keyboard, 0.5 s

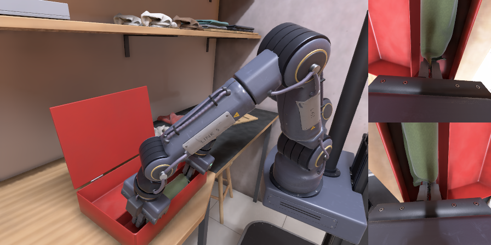R 18 437 585, -26 95 18, -78 -32 54, 4. L -107 437 400, -27 95 18, 78 32 -53, 4. Base. Camera 471, 1 38 93, 100 -2 0

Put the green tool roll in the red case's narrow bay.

R> d4 f11 s2 k3 l5 x2 L> d3 f12 s2 k3 l4 x1
